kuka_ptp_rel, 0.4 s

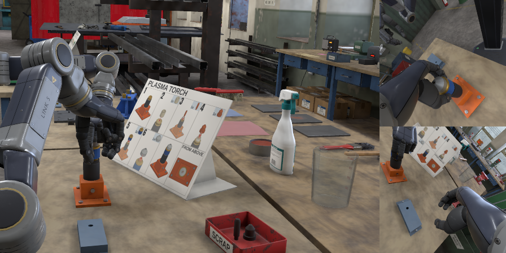R joints 60 66 -56 120 60 -96 27, 453 -221 218, 5 2 -100, 97 23 5, 31, tips 15 24 124, 23 69 125, 6 70 126, -10 40 66, -21 39 60. L joints 6 86 -80 27 115 -103 -106, 568 58 134, 0 -1 -100, 65 76 0, 35, tips 15 -21 124, 24 -71 125, 6 -72 125, -10 -42 56, -22 -42 51. Torso joints 615. Base. Camera 26 -1096 527, 58 78 -25, 81 -59 4

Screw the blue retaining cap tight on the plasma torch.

R: PTP_REL {A1 0.07, A2 -0.03, A3 0.02, A4 0.01, A5 0.04, A6 0.01, A7 -0.06}
R: GRIP(30.9)
L: PTP_REL {A1 -3.04, A2 0.45, A3 -0.18, A4 -4.81, A5 -0.99, A6 -3.22, A7 -5.50}
L: GRIP(43.4)
L: SET_thumb({thumb_x -0.9, thumb_y 26.6, thumb_z 6.3})
L: SET_index({index_x 2.2, index_y -18.2, index_z 3.2})
L: SET_middle({middle_x 0.0, middle_y -16.9, middle_z 4.3})
